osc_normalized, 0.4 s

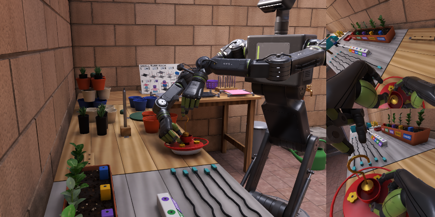R 562 -163 40, -27 65 -71, 93 38 0, 18, tips 24 24 123, 30 67 125, 6 45 63, -10 43 56, -21 42 50. L 561 -143 183, 7 -17 -98, -92 -39 0, 13, tips 15 -27 124, 15 -67 125, 6 -44 74, -10 -40 66, -22 -39 59. Base. Camera 1415 611 469, -67 -70 -23, -72 69 0

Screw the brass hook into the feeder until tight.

[0.000, 0.002, 0.000, 0.000, 0.000, 0.000, 0.96, 0.011, 0.000, 0.000, -0.006, 0.010, 0.013, 0.000, 0.000, 0.000, 0.000, 0.000, 0.000, 0.000, 0.000, 0.000, 0.001, 0.002, 0.000, 0.000, 0.000, 0.000, 0.72, 0.000, 0.000, 0.000, 0.000, 0.000, 0.000, 0.000, 0.000, 0.000, 0.000, 0.000, 0.000, 0.000, 0.000, 0.000, 0.000, 0.001, 0.001]
